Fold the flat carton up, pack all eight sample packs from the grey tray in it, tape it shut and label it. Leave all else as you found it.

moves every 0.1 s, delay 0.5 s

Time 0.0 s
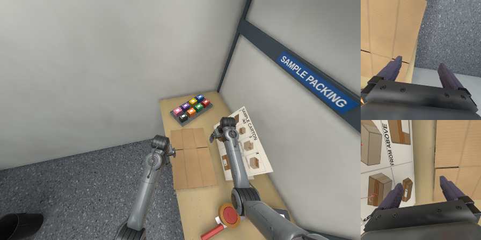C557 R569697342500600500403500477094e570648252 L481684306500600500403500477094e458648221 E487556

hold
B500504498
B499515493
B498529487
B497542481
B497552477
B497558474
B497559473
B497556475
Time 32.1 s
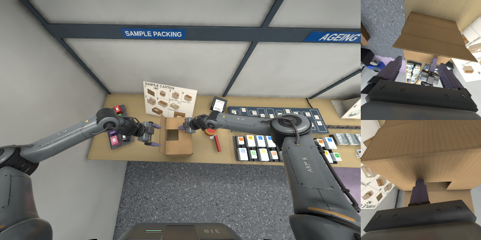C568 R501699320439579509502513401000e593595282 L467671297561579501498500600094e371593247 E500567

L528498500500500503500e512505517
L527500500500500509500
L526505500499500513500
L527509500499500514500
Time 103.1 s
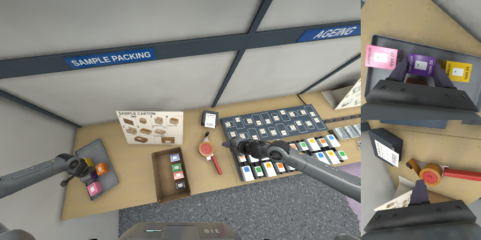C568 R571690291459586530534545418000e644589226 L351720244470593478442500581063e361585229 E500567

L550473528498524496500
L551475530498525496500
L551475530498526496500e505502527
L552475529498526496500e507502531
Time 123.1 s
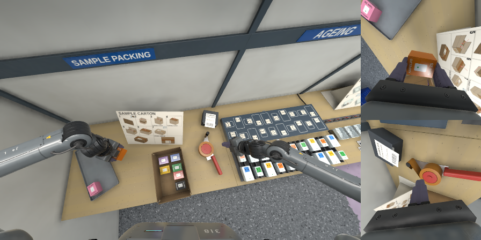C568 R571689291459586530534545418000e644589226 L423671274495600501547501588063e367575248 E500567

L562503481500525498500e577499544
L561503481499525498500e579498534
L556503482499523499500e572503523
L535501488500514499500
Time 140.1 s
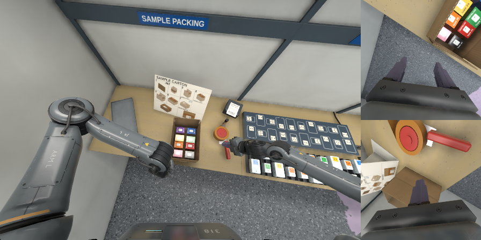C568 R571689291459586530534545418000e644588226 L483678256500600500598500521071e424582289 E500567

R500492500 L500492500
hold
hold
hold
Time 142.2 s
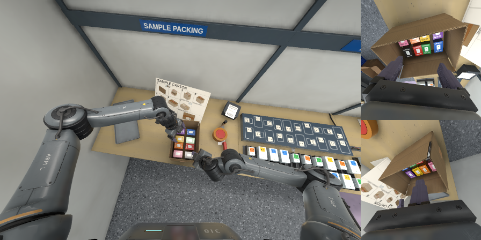C568 R518681270475588541446522419000e614627240 L504681310532594491540495592091e421589287 E500567

R498533504499500500500e479474542 L501529500
R499523504 L500521498501500500500
R500509501
L500501500
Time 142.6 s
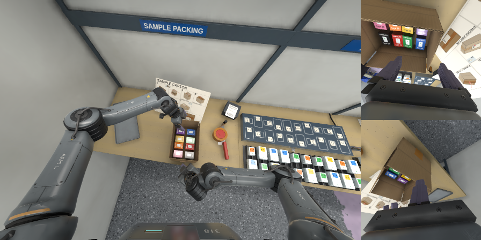C568 R506688258479589541431516430000e601628253 L510687327541591494513500599094e430595287 E500567

hold
hold
hold
R501500510 L500499491
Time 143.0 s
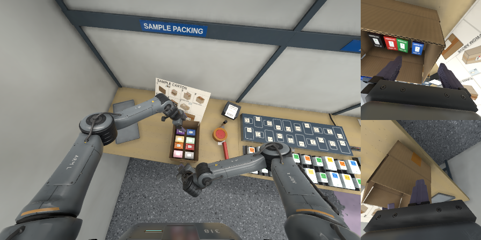C568 R505700259479589541431516430000e595621265 L511697327542591495510501599094e433600285 E500567

R502500519 L499498483
R503501521 L498499479500500501500
R502502520 L498501478500500502500
R502504521e500493506 L498505479500500503500
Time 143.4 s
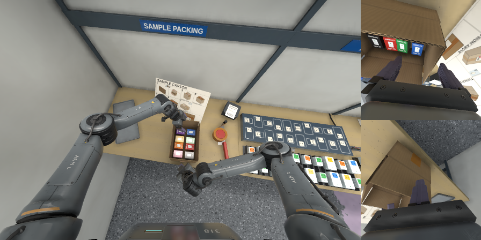C568 R505700259479589540431515430000e595621265 L511697327542591495510500599094e433600285 E500567

R502507521 L498507480500500504500
R503511522 L498510479500500505500
R503515521 L498512479500500506500
R502518518 L498513480500501507500
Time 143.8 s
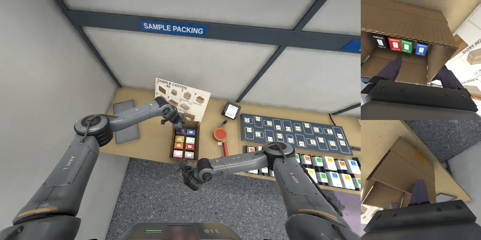C568 R505700266479589540431515429000e598619265 L510697320541591496510500599094e427601284 E500567

R502519515 L498515481499501507500
R501519510 L498517482499500507500e513504500
R501517507 L498519483500500507500e515505500
R501513503 L498519485500500507500
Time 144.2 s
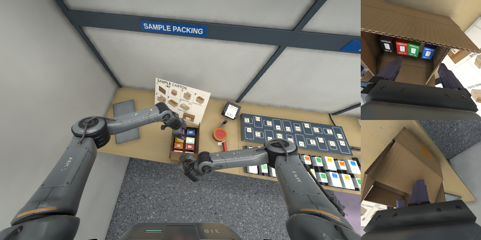C568 R506704275479589540431515429000e597617267 L509700312535594498510499600094e426603283 E500567

R501509502 L498519487499500505500
L498519491499500504500
R500503500501500499500 L499517493499500503500
L500510496
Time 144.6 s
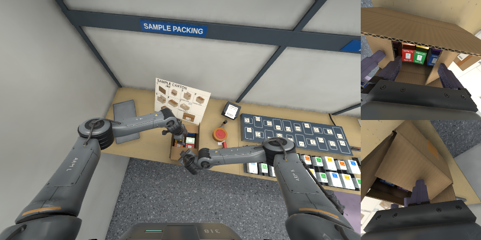C568 R507711281479589540431515429000e595617268 L509706305525597498510499599094e431605283 E500567

hold
L500502499
hold
R501497500e500497503
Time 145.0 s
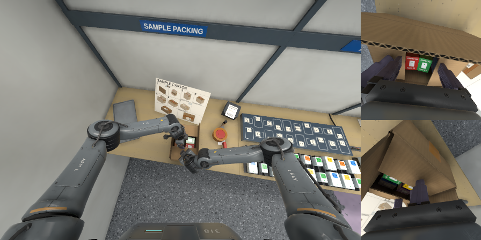C568 R507714282479589540431515429000e594617268 L508714301518598499510500600094e435608281 E500567

R503475498e511492502
R505450494e521491497
R508440494500500500500e522494492
R509443497500498501500e519495492
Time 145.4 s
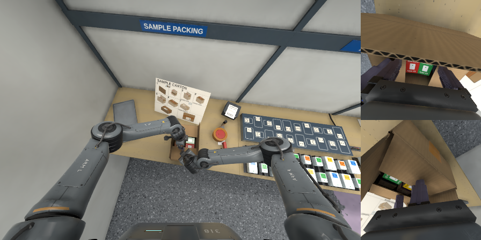C568 R507714282479589540431516430000e594617268 L508716300517598498510500600094e436609281 E500567

R518461508500491502500e532479494
R528479520501484504500
R534489528502479506500 L500502499
R537494533502475507500
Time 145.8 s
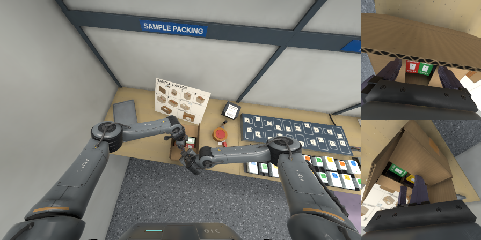C568 R509696280479589540431516429000e601614267 L508715300517598498510500600094e436608281 E500567

R542497537503472508500
R543499538503471509500
R538507535502475508500
R524521526501485505500
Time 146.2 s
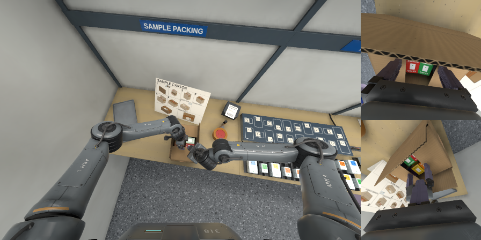C568 R520684287466587536447513416000e619601262 L508715300517598498510500600094e436608281 E500567

R508527515501493502500e489509510
R493518507e488507512
R483505504
R475502503
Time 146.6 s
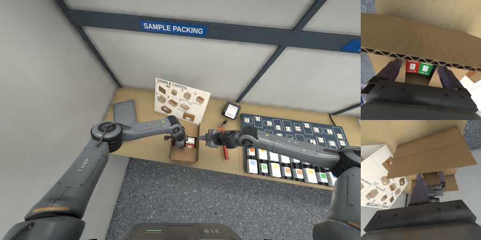C568 R538685303444581520483512402000e631591254 L508715300517599498510500600094e436608281 E500567

R471504503
R471508503
R473512503
R474516503
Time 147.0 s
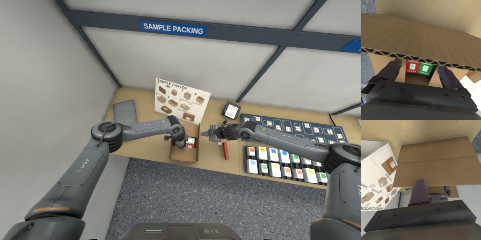C568 R536692308441579517489513401000e626594258 L508715300517598498510500600094e436609281 E500567

R479520502
R488524501
R496527501e486513503 L500493498
R499527499e487511503 L500471497
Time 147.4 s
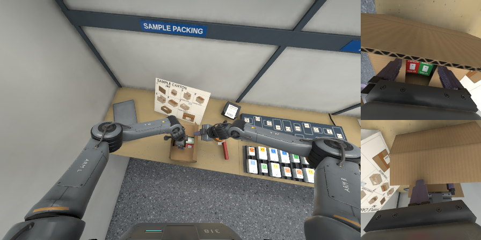C568 R524695309442579517489513401000e619599264 L508715300517599498510500600094e436608281 E500567

R499525499 L499451496
R500523498 L499443497
R503519498 L496447494500500497500e478474508
R504512498 L484458492499501490500e453481497
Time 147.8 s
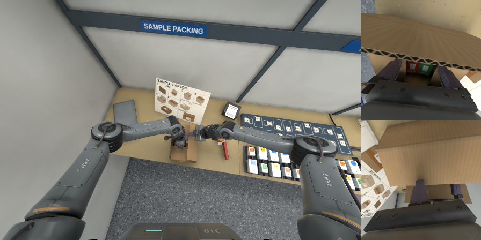C568 R517704310441579517489513401000e612605267 L508714300517598498510500600094e435608281 E500567

L470472490497501483500
L461486488496500478500
L459495487497500475500
L458500487498500474500
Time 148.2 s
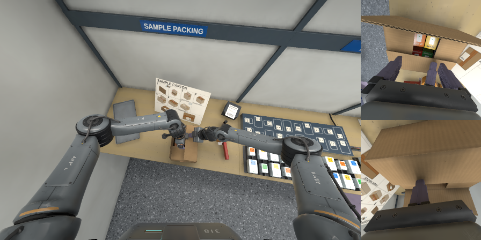C568 R516712310441579517489513402000e607609267 L507692298519598499510500600094e426598285 E500567

L463507490498500477500
L478521494499500486500
L495527497500500494500
L509516498
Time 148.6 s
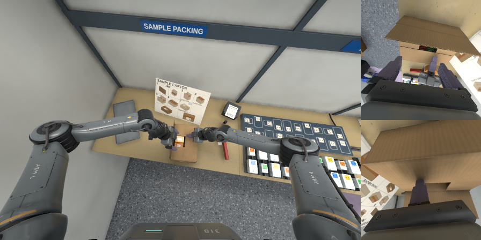C568 R516712310441579517489513402000e607610267 L492684293547588494511501599094e394597271 E500567

L518505498500500501500e512505510
L526502497500500507500e520503519
L529504497501500512500e527504524
L529507497502500514500
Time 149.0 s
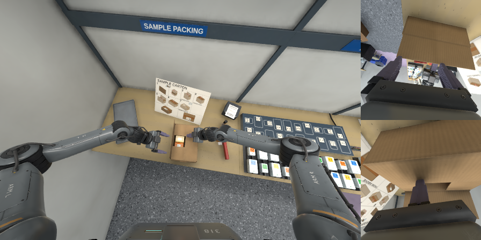C568 R516712310441579517489513402000e607610267 L482691290566575493511500599094e382601258 E500567

L527510496502500514500
L525514496502500515500
L523518497501500516500
L521521497501500517500
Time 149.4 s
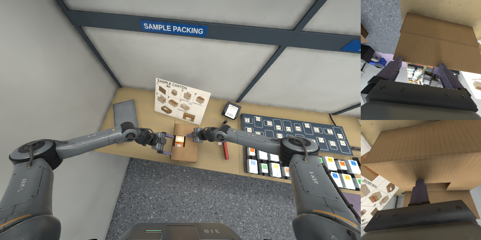C568 R516712310441579517489513402000e607610267 L492693289559581493511500599094e390603265 E500567

L518523497502500517500
L514524497502500517500
L510524498501500516500
L507524498501500514500
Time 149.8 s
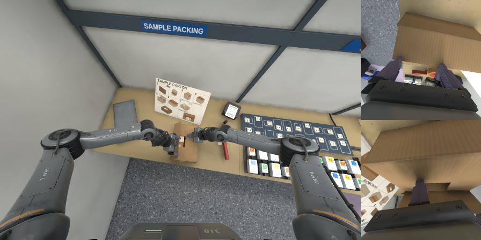C568 R516712310441579517489513402000e607609267 L502698288538592496511500599094e408606275 E500567

L504521498501500512500
L502515498501501509500
L501511499501501505500
L500508499500500502500
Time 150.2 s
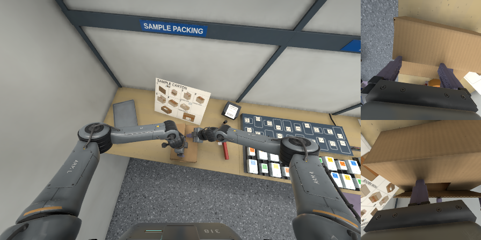C568 R516712310441579517489513402000e607609267 L509708287514599498511500599094e432609280 E500567

L500506499
hold
hold
R514484495500499499500
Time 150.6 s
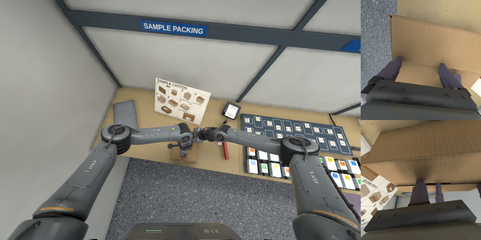C568 R516712310441579517489513402000e607609267 L510714287500600500511500599094e445611280 E500567

R526468491502497497511
R533473490506490491500
R533489487510482485521
R534499487513478483500e511478502
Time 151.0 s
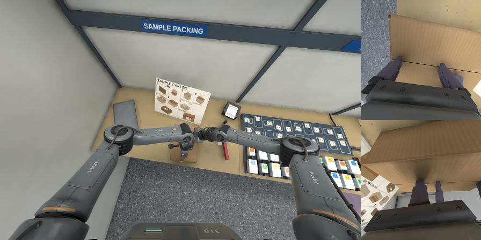C568 R516712310441579517489513402000e607609267 L510715287499600500511500599094e445612279 E500567

R534503487513478482532
R533503488513478482500
R532503489513478482522
R534505489514478482500
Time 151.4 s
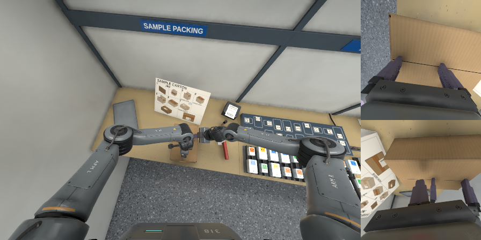C568 R529703306449584517506523403000e618599265 L510715287500600500511500599094e445612279 E500567

R534506489514477482506
R536509488513478482500
R537512488513478482500e513503484
R539516487514478482500e517511474
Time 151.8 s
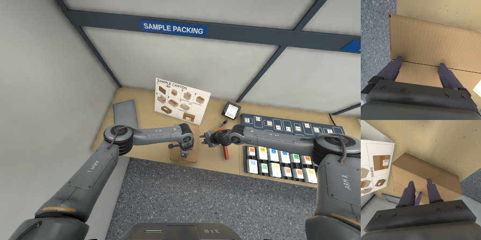C568 R544704301467592521545535418041e622592264 L510715287499600500511500599094e445612279 E500567

R540519487514478482500e517515469
R542523486514478482500e514515470
R543525486514478482503e511517470
R544526486514478482500e508520469
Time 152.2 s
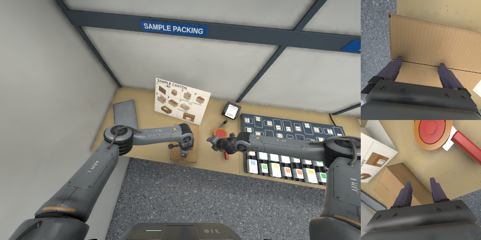C568 R559708296484593532578532447047e627591260 L510715287500600500511500599094e445612279 E500567

R541524487513480484500e505520472
R526514492508487490500e502513483
R509504498
hold
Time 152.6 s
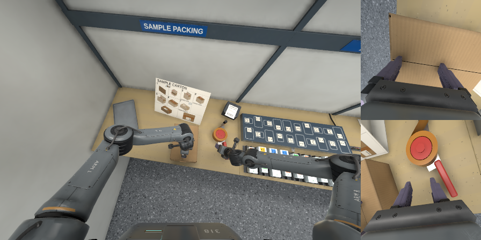C568 R577718290495588547597515482047e633598247 L510715287500600500511500599094e445612279 E500567

hold
hold
hold
R499514509
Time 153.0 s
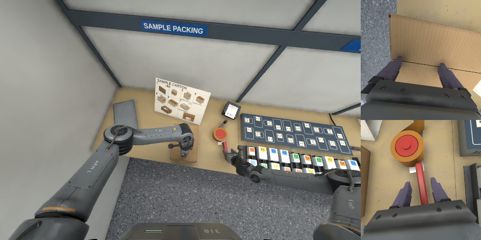C568 R589724287498582557600500503050e634603239 L510715287500600500511500599094e445612279 E500567

R498528518501501500496
R497529520
R500525516500500500492
R501517512
R500510506499500500460
R501504502500500499460
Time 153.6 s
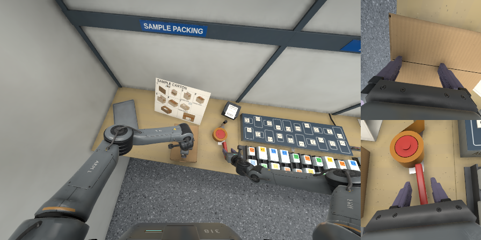C568 R589728290499582558600500502050e630608242 L510715287499600500511500599094e445612279 E500567

R501501501500500499472
hold
R501497499
R501479499
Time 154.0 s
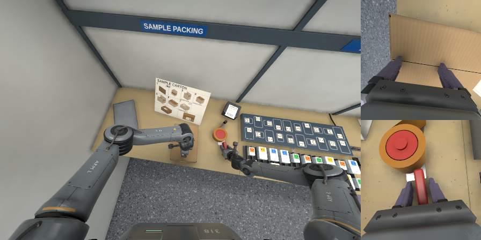C568 R588738296499582558600500502035e625613244 L510715287500600500511500599094e445612279 E500567

R501458501
R500446504501502502500
R496445504499504505500e524464491
R491450510495507509500
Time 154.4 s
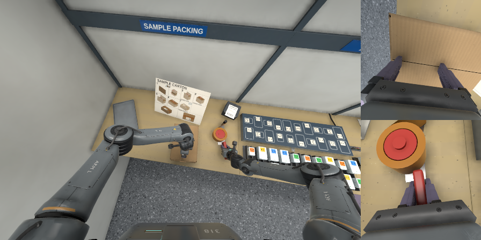C568 R588738297499582557600500502026e625613245 L510715287500600500511500599094e445612279 E500567

R486456516491511513500
R482464519489514516500
R481471519489515518500
R481474519488515518500
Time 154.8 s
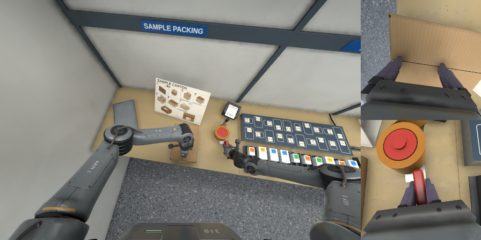C568 R588721297499583556600501500026e635599241 L510715287500600500511500599094e445612279 E500567

R481475520488515518500
R480475521488516518500
R481475520488516517500
R481475520489515517500
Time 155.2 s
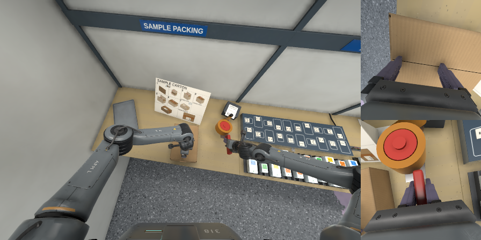C568 R582704303491590543596519481026e638590242 L510715287500600500511500599094e445612279 E500567

R481475520489515517500
R481475520488515517500
R481475521488515517500
R482475521488516517500
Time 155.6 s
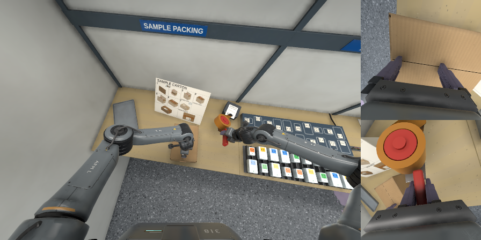C568 R573693311474593527580536453026e636588248 L510715287500600500511500599094e445612279 E500567

R482475521488516516500e493499510
R481475521488515516500
R481474521489515517500
R482475520488515517500
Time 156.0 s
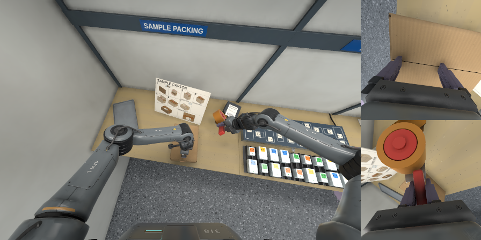C568 R564683320455588516556542428026e632588254 L510715287500600500511500599094e445612279 E500567

R481476521488515516500
R474481521489514515500
R467489519491513514500
R462499516494509510500
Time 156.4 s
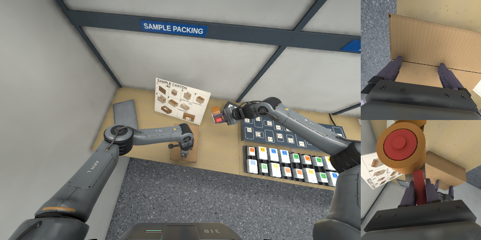C568 R556672329437577512526535410026e629589258 L510715287500600500511500599094e445612279 E500567

R460508511496505505500
R461514506499503502500
R462517504
R464518503
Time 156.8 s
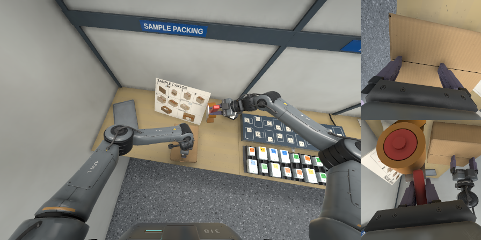C568 R545663338423562514498520402026e624594262 L510715287500600500511500599094e445612279 E500567

R466516503
R480510501500500500500e486504508
R494503500
R502499501
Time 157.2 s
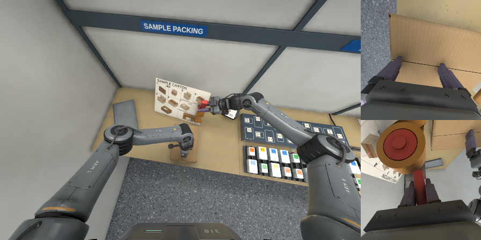C568 R527668343419557517489514402026e614602267 L510715287500600500511500599094e445612279 E500567

hold
hold
hold
R501499500
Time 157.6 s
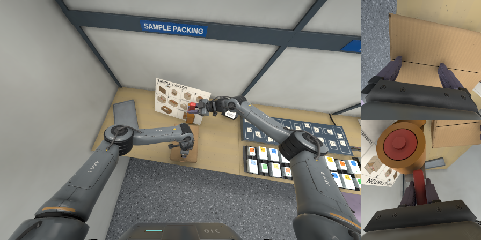C568 R515674344419556517489514402026e607605270 L510715287500600500511500599094e445612279 E500567

R502499500501500500500
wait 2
R500499500
hold
R495504498
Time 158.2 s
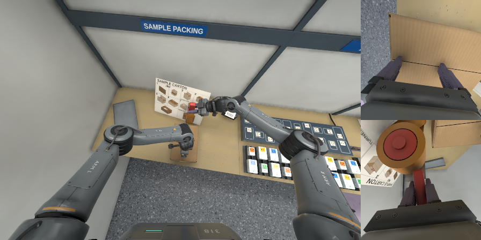C568 R516673344419557517489514402026e607604270 L510715287500600500511500599094e445612279 E500567

R486511495
R483513490500499500500
R489507487
R496502487
R499500486
R499494489
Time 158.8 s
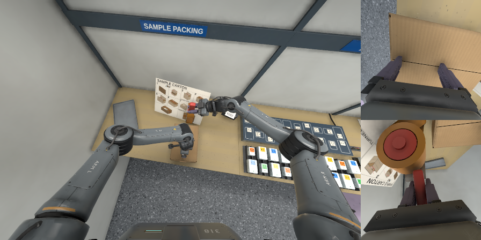C568 R514675343419557517489514402026e605606270 L510715287499600500511500599094e445612279 E500567

R499486492
R500479495
R500476496
R500477495
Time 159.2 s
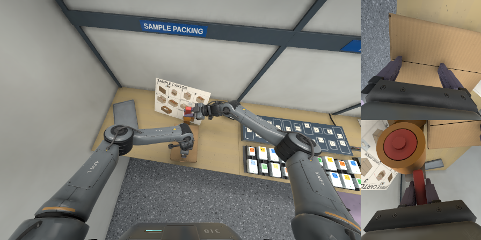C568 R510678338420557517490515402026e607608268 L510715287500600500511500599094e445612279 E500567

R499480492
R498487486
R498496479
R497501471
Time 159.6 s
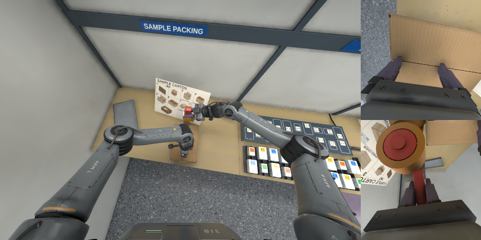C568 R510671337420557519490517402026e610606267 L510715287500600500511500599094e445612279 E500567

R497504465
R498504472e510501490 L500500499
R500504485 L500493499
R501504494 L491488504500500496500
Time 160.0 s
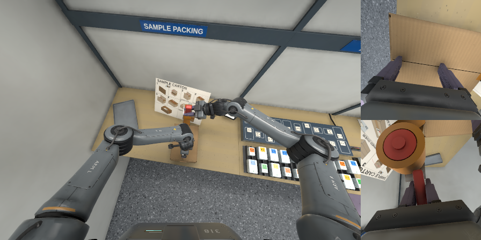C568 R509663334420557518490517402026e614604265 L510715287500600500511500599094e445612279 E500567

R500504497 L475487515499500489500e449488505
R498504495 L462493521498499485500
R498504490501500500500 L460501522498499484500
R500504486502500500500 L469508516498500486500
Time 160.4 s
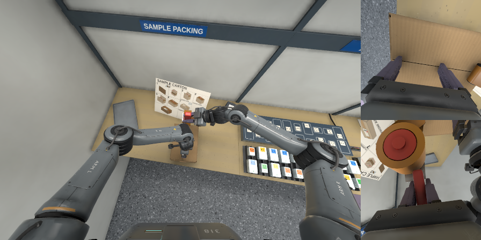C568 R508663322419556517490515402026e618604261 L510715287500600500511500599094e445611280 E500567

R500504484 L481512510499500491500
R499505471504500499500 L492511506500500495500
R496506450510500499500 L498508501
R494508433514499499500 L499506500
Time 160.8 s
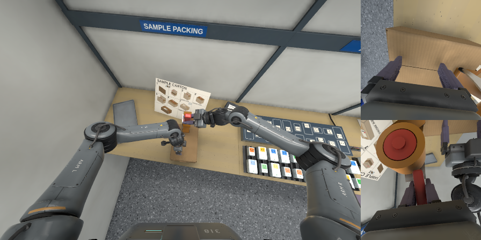C568 R508663320419557517490515402026e619605260 L499711294516599498510500599094e420608279 E500567

R493509427514499498500e517510464
R493511426513500498500e512512464
R492512426512499499500
R493514427512499499500
